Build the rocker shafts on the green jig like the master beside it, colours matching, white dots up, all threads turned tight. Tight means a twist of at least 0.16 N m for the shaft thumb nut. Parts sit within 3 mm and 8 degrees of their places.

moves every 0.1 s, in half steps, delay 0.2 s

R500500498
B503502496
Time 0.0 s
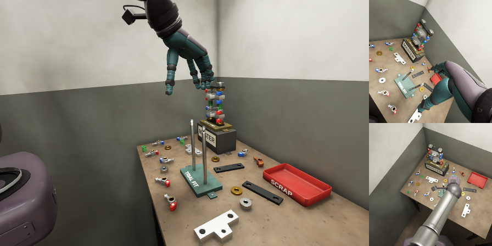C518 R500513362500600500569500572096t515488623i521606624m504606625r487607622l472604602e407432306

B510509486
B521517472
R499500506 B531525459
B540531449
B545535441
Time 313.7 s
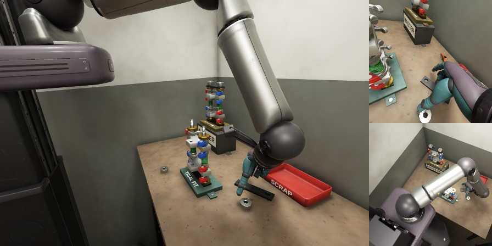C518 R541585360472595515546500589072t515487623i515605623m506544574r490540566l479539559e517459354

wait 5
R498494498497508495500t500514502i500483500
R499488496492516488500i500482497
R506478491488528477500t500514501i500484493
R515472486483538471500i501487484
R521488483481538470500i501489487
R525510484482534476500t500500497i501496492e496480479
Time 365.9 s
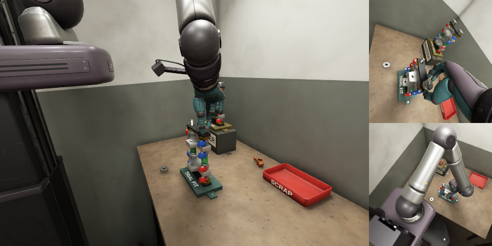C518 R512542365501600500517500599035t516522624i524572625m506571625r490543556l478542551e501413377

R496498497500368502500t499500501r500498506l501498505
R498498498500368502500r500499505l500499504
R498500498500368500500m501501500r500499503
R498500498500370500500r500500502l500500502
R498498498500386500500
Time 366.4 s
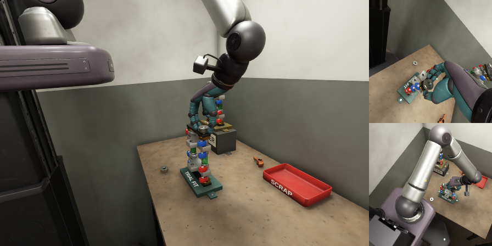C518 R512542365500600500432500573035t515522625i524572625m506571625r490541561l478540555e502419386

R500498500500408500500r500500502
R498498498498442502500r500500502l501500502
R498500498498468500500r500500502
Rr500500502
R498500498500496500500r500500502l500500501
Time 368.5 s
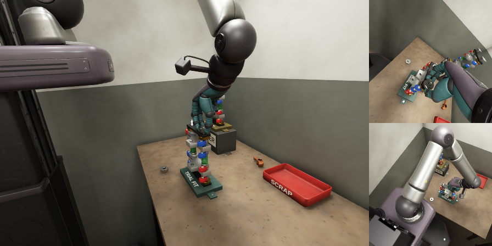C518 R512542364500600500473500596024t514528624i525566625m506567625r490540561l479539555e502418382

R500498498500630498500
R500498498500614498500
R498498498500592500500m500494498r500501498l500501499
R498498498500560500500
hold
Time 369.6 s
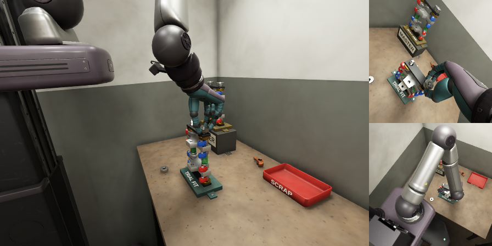C518 R512542364500600500571500570024t515528624i524566625m506566625r490542556l478542551e499410375

R500500500500476500500t500498500i500502500m500502500e505506505
R500500500500458500500t500497500i500504500m500504500
R498500500500434500500t500497500i500505500m500505500
R498500500500412500500m500503500
R498498498500398500500m500501500
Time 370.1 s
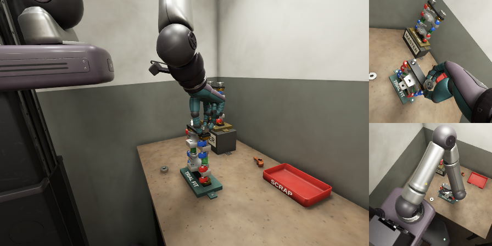C518 R512542365500600500560500580031t515524625i524569625m506569625r490542556l478542551e500411376

R497498495500390500500
R496500497500388500500t500499500r500499502l500499502e510530532
R497500495500390500500r500500503l500498504
R496500497500406500500i499500500r500499503l500499503
R496498497500424500500r500499506l501499505
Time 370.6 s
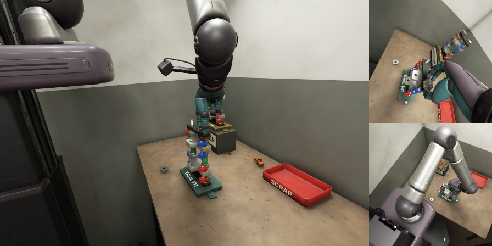C518 R512542365501600500494500600034t515522625i525572626m506571625r490542557l478541552e502415378

R496498497500452500500
Rr500499504l500500503
Rm501501501r500500502l500500502
Rr500500502
Rr500500502
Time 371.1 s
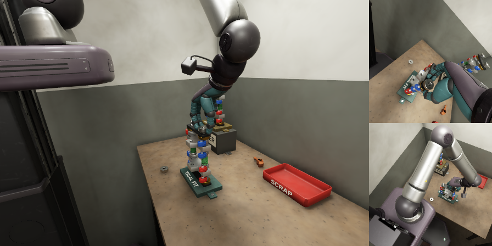C518 R512542364500600500454500589035t515522625i524572626m506571625r490540564l478540558e502418383

Rl501500501
Rt500506500i500494500m500494500l501499501
R498500500500504500500
R498498498500508500500t500506500i500494500m500493500
R498498498500520500500t500502499i500498499m500498499
R498498498500534500500t501513496i499494498m499494497r500500499l500500499
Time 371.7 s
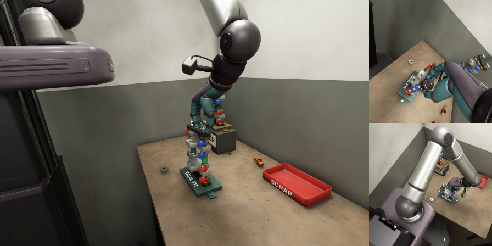C518 R512542365500600500454500589028t515525625i524568626m507568626r490540566l479539560e502418383

R498500498500556500500t502524492i498488496m499488494r500500497l500500497
R498498498500574500500t504532488i498484495m499484493
R500498498500588500500t503527490i498486496m500486494r500500497l501500497
R500498500500592500500t502521493i499490497m500489496r500500497l501501497
R500498498500586500500
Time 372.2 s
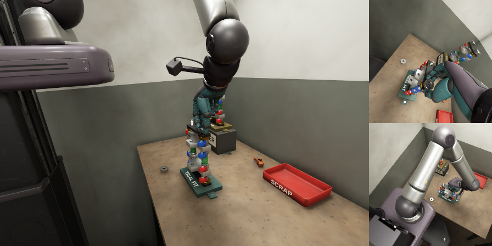C518 R512542364500600500485500599024t515528624i524566625m506567625r491540563l479539557e502417380

R498498498500578500500i498490497r500500497l500500498
R498498498500572500500r499500497l500500498
R500498498500570500500t503523493i498489497m499488496l500500498
R500498498500568500500t503524492i498488497m499487495r500501498l500501498
R500498498500568500500t503527490i498487496m499486494
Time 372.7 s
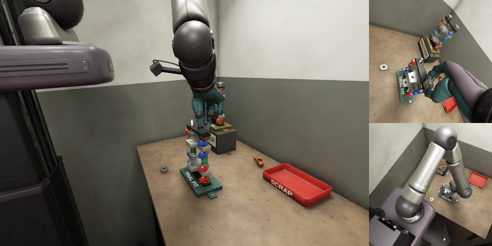C518 R512542365500600500541500591024t515527624i524566625m507567625r490540559l479540553e501413375

R498498498500566500500t503530489i497485496m499485494r500501499l500501499e492490513
R498498498500564500500i497485495r499501499l500501499
R498498498498546498500
Rr500501499l500501499
hold
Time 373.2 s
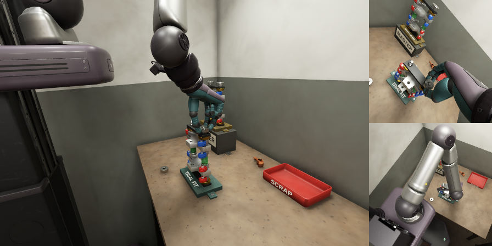C518 R512542365499600501577500564024t516527624i523565625m506566625r490541557l478541551e499410376

R499498496500504500500
Rt502531488r500502499
hold
Rt501524493i499489497m500489496r500501500
R500498498500496500500t500508498i500496499m500496499r500499500
R500498498500490500500t500499500i500501500m500501500
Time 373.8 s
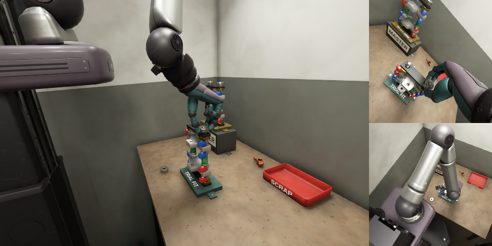C518 R512542365500600500582500558024t516527624i523566625m506566625r490543556l478542551e499410377

R500498498500474500500t500497500i499503500m500503500r500499500
R500500498500456500500t500495500i499505500m500505500
R500500500500430500500t499496500i500505500m500505500r500498503l501498502
R498500500500408500500i500503500m500503500r500498506l501498505
R496500497500392500500t499499500l500499504e514522502
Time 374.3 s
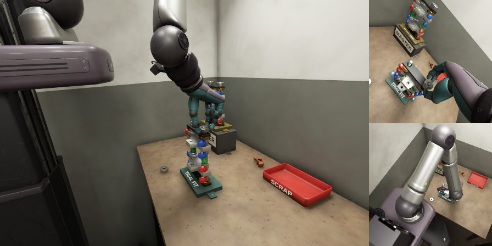C518 R512542365500600500572500570033t516523624i523570625m506570626r490542556l478542551e499410376

R496498497500384500500l500499506
R496498497500382500500t500501500r500500502
R494498497500380500500r500500502l501499504
R495500495500380500500r500500502l500500502
R496500497500384502500r500500502
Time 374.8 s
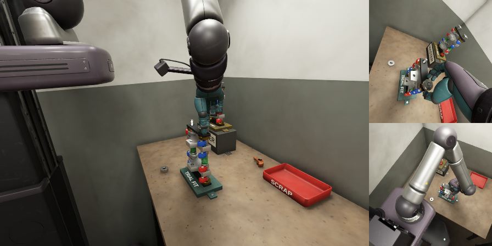C518 R512542365501600500497500600036t515521624i523572625m506572626r491540563l479539558e502415378

R498500498500400502500r500500502
R498498498500420502500
R498498498500450500500
R498498498500474500500
hold
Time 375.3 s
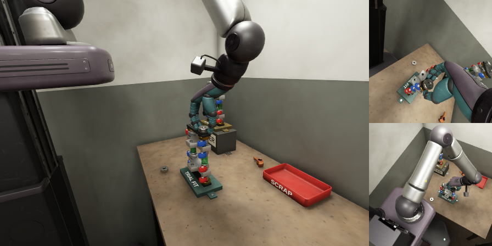C518 R512542365500600500439500579035t515522624i523572625m506572626r491540565l478539560e502419384

hold
hold
hold
R496500497500504500500t500505500i500495500m500494500
R496500497500510500500
R498500498500528500500t500505500i500495500m500494500
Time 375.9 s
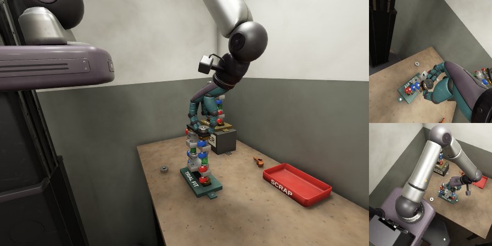C518 R512542365500600500433500575035t515522624i523572625m506572626r491540565l478539560e502419386

R498498498500544500500t499500500m500499500
R498498498500558500500t501511497i500495498m500494497l501500499
R498498498500562500500t503523493i499490497m500488495r500500497l501500497
R500498498500552500500t504531488i498485495m499484493
R500498498500540500500t504529489
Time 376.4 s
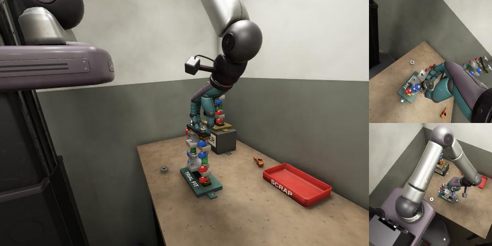C518 R512542364500600500454500589025t514527624i524567625m506568626r491540565l479539559e502418383

R498498500500530500500m499484493r500500497l500500498
R500498500500526500500i498485495l501500498
R498498500500522498500r500500497l501501498
R498498500500522498500m501485494r499500497l500501498
R498498500500522500500
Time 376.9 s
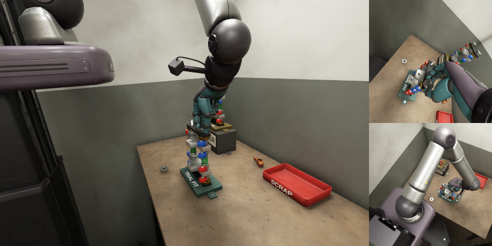C518 R512542364500600500478500598023t515529624i524566625m505566625r491540561l479539555e502417379

R498498500500522500500t503528489r500501498l500500498
R498498500500522500500
R498498500500522500500r500501498l500501498
R498498500500522500500
R498498500500522500500
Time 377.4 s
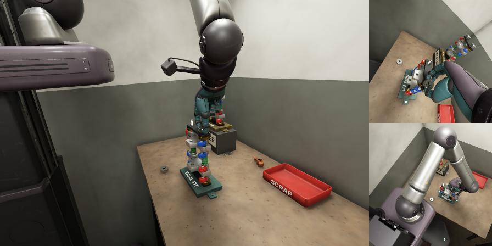C518 R512542364500600500493500600023t515528624i525566625m506566625r491541558l479540552e502415378

R498498500500522500500t504529489r499502499l500501499
R498498500500524500500
R498498500500524500500
R498498500500522500500
R498498500500522498500
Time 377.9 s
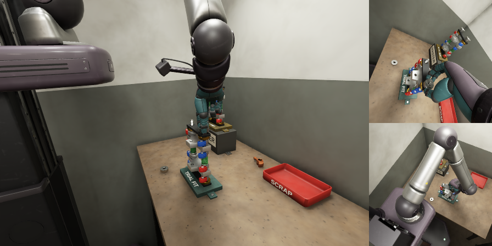C518 R512542364500600500510500599023t515528624i525566625m506566625r490542556l478542551e501414376

R498498500500524498500
R500498500500536500500
R500498500500548500500
R500498500500546500500
R498498500500538500500
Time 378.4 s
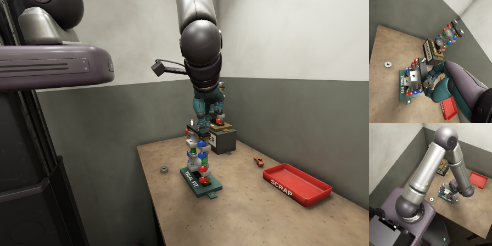C518 R512542364500600500528500596023t515528624i525566625m506566625r490543556l478542551e501413375

R498498500500530500500
R498498500500526500500
R498498500500522500500e499498504
R498498500500522498500
R500498500500522498500
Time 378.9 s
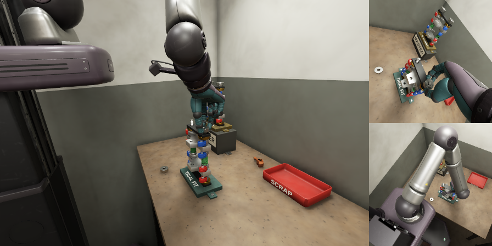C518 R512542364500600500550500586023t515528624i525566625m506566625r490543556l478542551e500411374

R500498500500522500500t505529488i496485495
R500498500500522500500
R500498498500522500500
R498498498500522500500
R498498498500522500500
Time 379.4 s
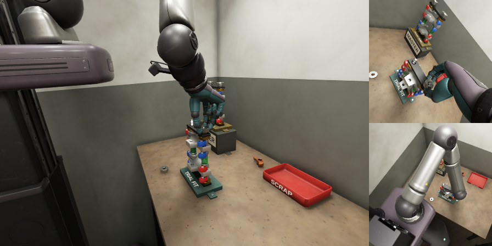C518 R512543364500600500563500578023t517528624i523566625m506565625r490543556l478542551e500411375

R498498500500516500500
R498498500500496500500
hold
Rt502529489
hold
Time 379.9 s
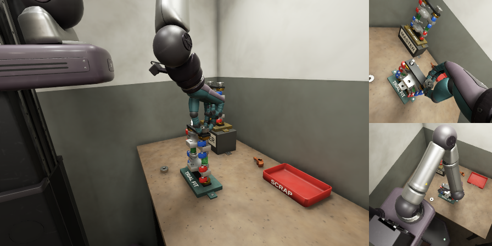C518 R512542364500600500569500573023t517528624i523566625m506566625r490543556l478542551e499410375

hold
R498498500500502500500
R498498500500508500500
R498498500500520500500
R498498502500534498500
R498498500500544498500
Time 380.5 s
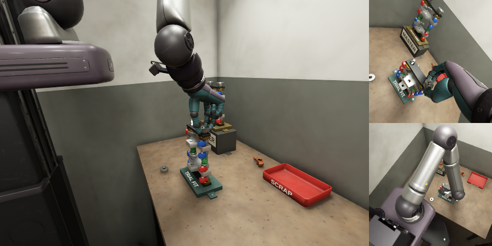C518 R512542364500600500568500573023t517528624i523566625m506565625r490543556l478542551e499410375

R500498500500548500500
R500498498500550500500
R500498498500548500500
R498498498500540500500
R499498496500530500500
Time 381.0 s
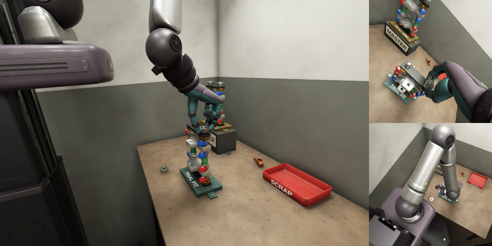C518 R512543365500600500585500552023t513527624i523565625m506566625r490543556l478542551e498409377

R499498496500524500500t509530488i498487496
R499498496500520500500
R499498496498520500500
R499498496498518500500t511530489
R498500498500498500500
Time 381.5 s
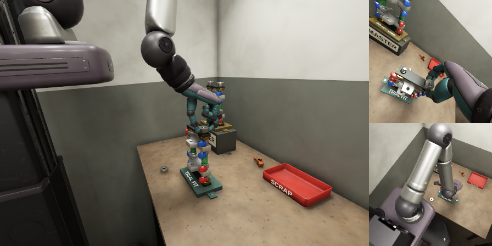C518 R511543365500600501594500533023t511528624i524565625m507567625r490543556l478542551e497409380

hold
Rt512530489
hold
hold
Rt508522493i498490497m499489496
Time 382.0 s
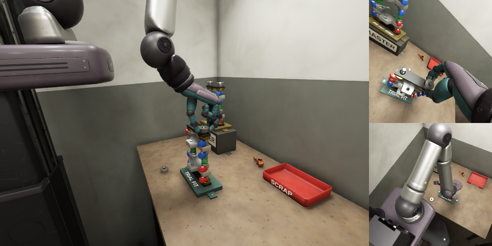C518 R511543365500600500595500532023t512528624i524565625m507567625r490543556l478542551e497409380

R498498498t502507498i499497499m500497499
Rt499499500i500501500m500501500
Rt500497500i500503500m500503500
Rt500494500i500505500m500505500
Rt502489500i500512500m500510500r500497503l500499501
Rt502492500m500507500r500498506l501498505
Rt502496500i500505500r500499505l500498504
